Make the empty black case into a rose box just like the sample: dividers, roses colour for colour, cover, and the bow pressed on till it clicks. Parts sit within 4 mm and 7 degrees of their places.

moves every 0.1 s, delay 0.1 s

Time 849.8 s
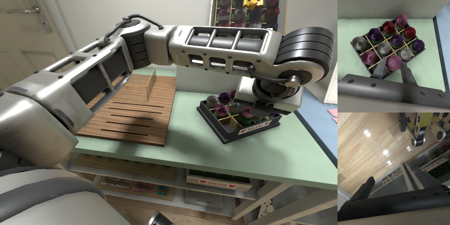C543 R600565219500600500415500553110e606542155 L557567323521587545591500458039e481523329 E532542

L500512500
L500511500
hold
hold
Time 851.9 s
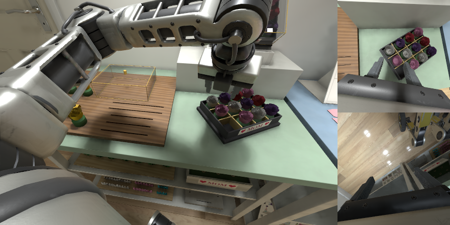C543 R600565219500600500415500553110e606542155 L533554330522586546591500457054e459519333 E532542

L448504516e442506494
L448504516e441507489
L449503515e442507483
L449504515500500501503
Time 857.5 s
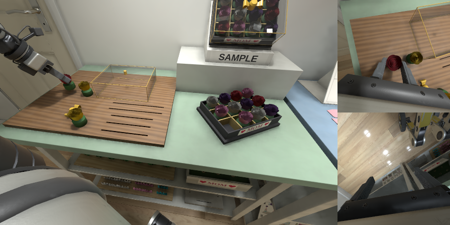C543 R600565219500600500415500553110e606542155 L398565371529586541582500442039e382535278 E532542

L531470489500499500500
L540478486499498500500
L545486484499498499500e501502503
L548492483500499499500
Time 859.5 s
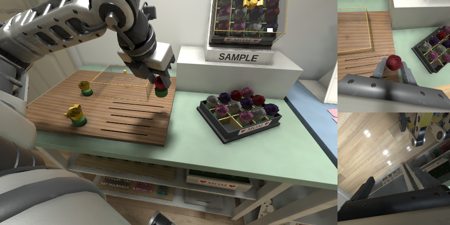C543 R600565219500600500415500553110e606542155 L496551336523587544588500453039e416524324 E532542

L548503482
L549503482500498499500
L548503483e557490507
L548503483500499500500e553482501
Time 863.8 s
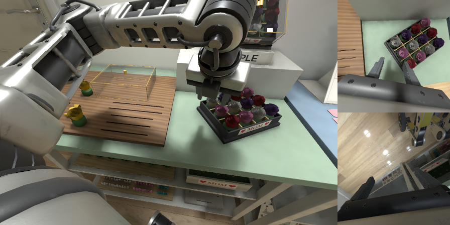C543 R600565219500600500415500553110e606542155 L526556326520589540590500455051e450518333 E532542

L455499530495501503500
L456498531496501503500
L457498532496502503495
L457498533495502503500
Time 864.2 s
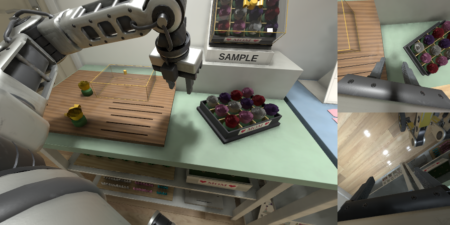C543 R600565219500600500415500553110e606542155 L506556339518593533588500453046e427522329 E532542

L457499533495502503497
L457499533496502503500
L458498534496501503500
L458498534496501503500
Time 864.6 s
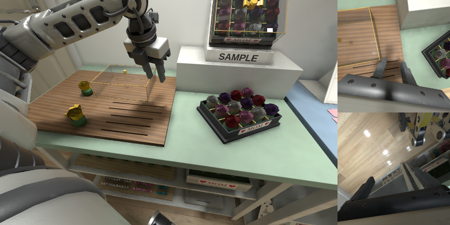C543 R600565219500600500415500553110e606542155 L487555353515595526587500450038e413526322 E532542

L458498533496502503495
L458498533497502503500e492497493
L461498531498501502500
L466498527499501501500
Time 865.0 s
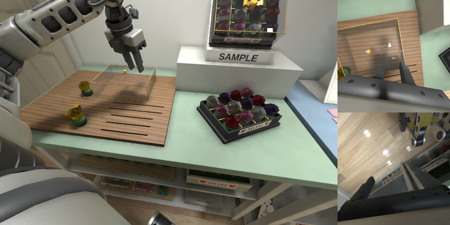C543 R600565219500600500415500553110e606542155 L468554368512597519586500448033e407526318 E532542

L474499521
L483500514
L491500508
L496499503
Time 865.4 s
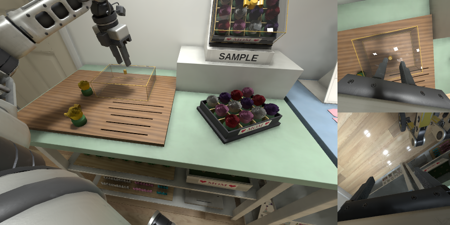C543 R600565219500600500415500553110e606542155 L457553377511598518585500447033e406526317 E532542

hold
hold
hold
hold
L500508502
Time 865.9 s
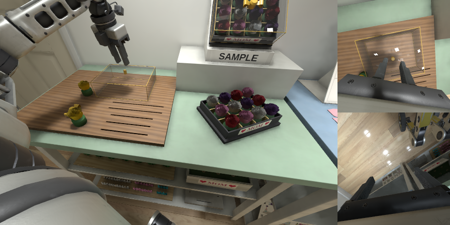C543 R600565219500600500415500553110e606542155 L455553378511598518585500447033e406526317 E532542

L499516503
L499519502
L500517501499501500500
L500514500
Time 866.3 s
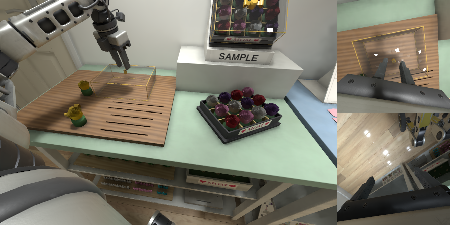C543 R600565219500600500415500553110e606542155 L455559379511598518585500447033e405527316 E532542

L500511500500500500500
L500505500
hold
hold
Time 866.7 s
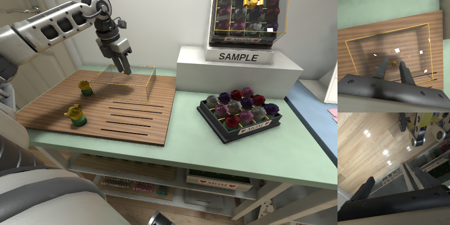C543 R600565219500600500415500553110e606542155 L455563379511598517585500447033e405528316 E532542

L500500500500500500467
hold
hold
hold
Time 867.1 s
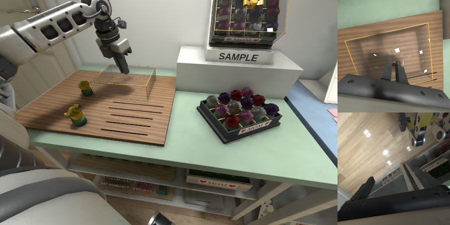C543 R600565219500600500415500553110e606542155 L455563379511598517585500447011e405528316 E532542

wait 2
L500493500
L501485499
L505478495
L511476488500499500500
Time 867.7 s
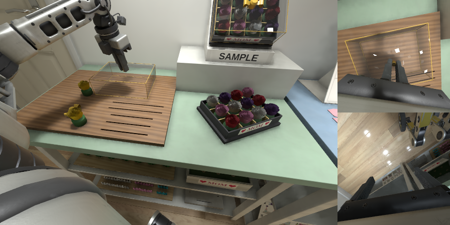C543 R600565219500600500415500553110e606542155 L456559378511598517585500447011e405527316 E532542

L520476479500497500500
L527475472500496500500
L530476468500495500500
L532478466500494500500
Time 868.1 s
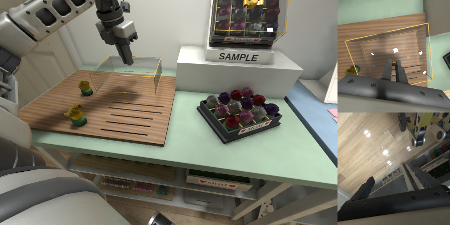C543 R600565219500600500415500553110e606542155 L465549368510598518587500451011e407525318 E532542

L533480465500494500500e514489509
L534480465500494500500e517486510
L536481466500494500500e521484511
L539484468500494500500e526479511
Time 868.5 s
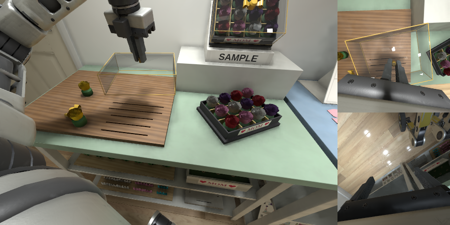C543 R600565219500600500415500553110e606542155 L480541353508598519592501460011e414521322 E532542

L541486471499494500500e528474509
L543488473499494499500e531469506
L546492477500493499500e535469504
L547495480500493500500
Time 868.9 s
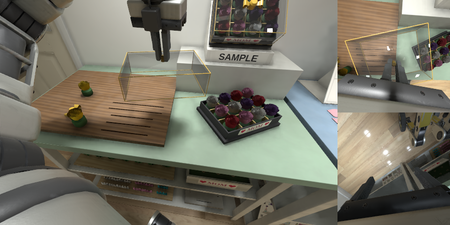C543 R600565219500600500415500553110e606542155 L498535341506598519595500469011e426510326 E532542

L549498484500494500500
L550502488500494499500
L550506492500494500500
L551508495500494500500
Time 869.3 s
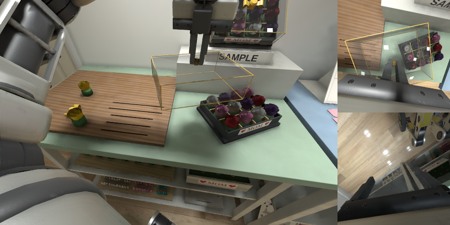C543 R600565219500600500415500553110e606542155 L520535335504598520598500479011e446502328 E532542

L551510499501494499500
L549513502501494499500
L546514505501495500500
L542514506500496500500
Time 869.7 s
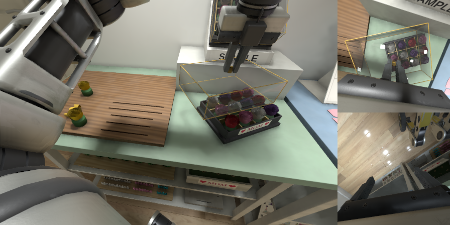C543 R600565219500600500415500553110e606542155 L542540334502598520599501489011e468501327 E532542

L535511506
L527509506
L519506504
L512504503
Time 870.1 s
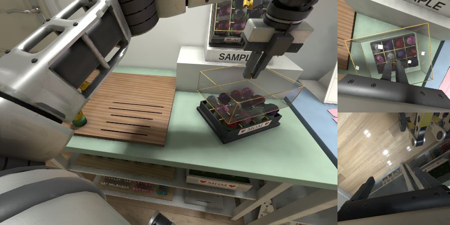C543 R600565219500600500415500553110e606542155 L556545337501598520600501491011e484504323 E532542

L506501502
hold
hold
hold
hold
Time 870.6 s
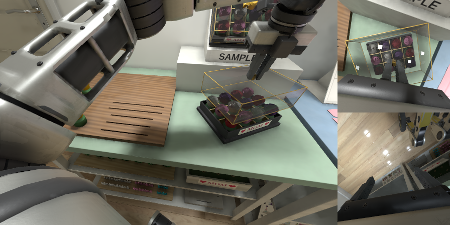C543 R600565219500600500415500553110e606542155 L559546337502598520600500491011e487505322 E532542

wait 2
L500500499
L500502499
L499504500
L499505500
L500505500
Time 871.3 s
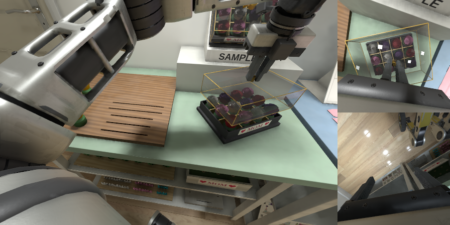C543 R600565219500600500415500553110e606542155 L559548337502598520600500491011e487505322 E532542

L500505500
L500505500
L500505500
L500505499
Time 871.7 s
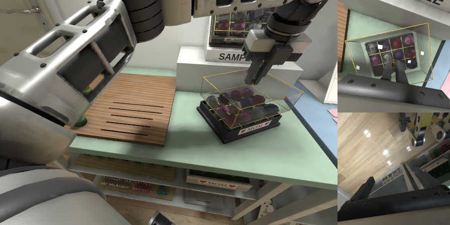C543 R600565219500600500415500553110e606542155 L559550337502598520600500491011e486506323 E532542

L500505500
L500504500
L499504500
L499505500
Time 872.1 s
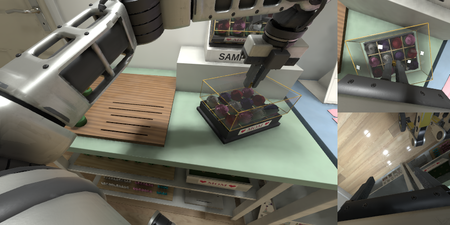C543 R600565219500600500415500553110e606542155 L559553337502598520600500491011e486507323 E532542

L500505500
L501505499
L500505499
L500505499
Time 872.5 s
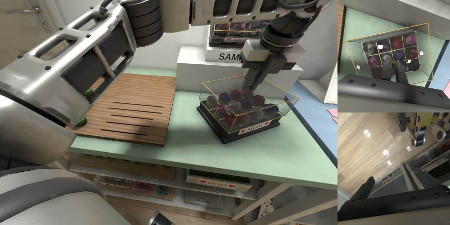C543 R600565219500600500415500553110e606542155 L559556337502598520600500491011e486509324 E532542

L500504500
L500504500
L500505500
L500505500
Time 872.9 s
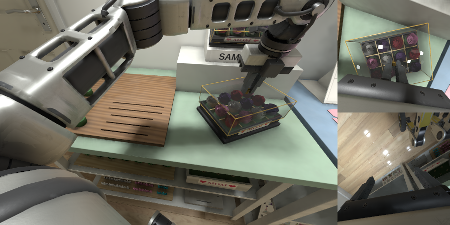C543 R600565219500600500415500553110e606542155 L559558337502598520600500491011e486510324 E532542

L500505500
L500505500
L500504500
L500504500
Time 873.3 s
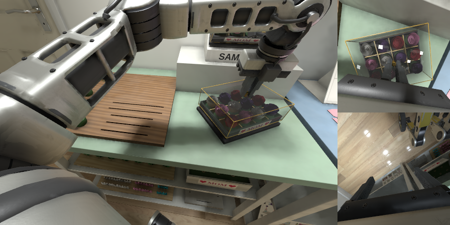C543 R600565219500600500415500553110e606542155 L559561337502598520600500491011e486511325 E532542

L500505499
L499505499
L499504500
L500504500
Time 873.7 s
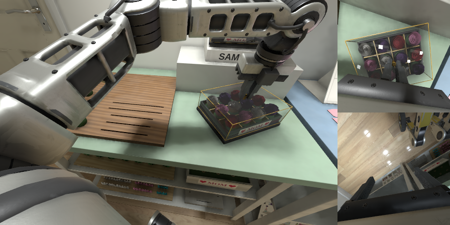C543 R600565219500600500415500553110e606542155 L558563337502598520600500491011e486512325 E532542

hold
hold
L500499500
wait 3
L500500500500500500515
L500501500
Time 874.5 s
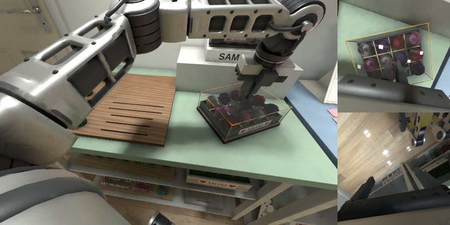C543 R600565219500600500415500553110e606542155 L559563337502598521600500491011e486512325 E532542

L500502500
hold
L500499500
L500491500
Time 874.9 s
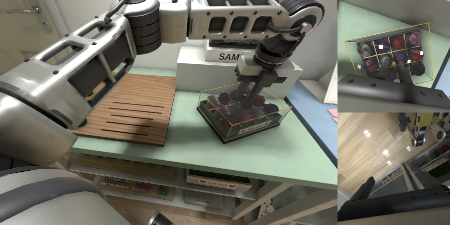C543 R600565219500600500415500553110e606542155 L559564337502598521600500491026e486513325 E532542

L498483500
L490483499
L479487500
L465493501
